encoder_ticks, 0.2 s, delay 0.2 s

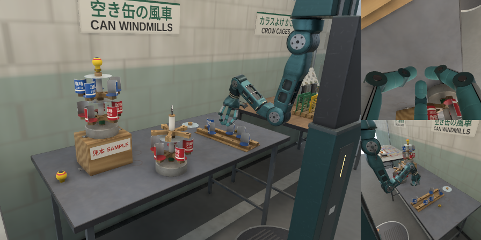R joints -9 4 122 -16 -101 -126, 416 72 164, 1 32 -95, -69 69 23, 15, tips 0 -16 152, 13 8 152, -13 8 152. Torso joints 716. Base. Camera -562 1092 643, 77 -56 -32, -58 -81 2
1943,2091,3440,1870,903,616,15,0,-16,152,13,8,152,-13,8,152,716,0,0,2048

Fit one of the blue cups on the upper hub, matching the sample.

2060,2061,3419,1757,843,800,15,0,-16,152,14,8,152,-14,8,153,716,0,0,2048
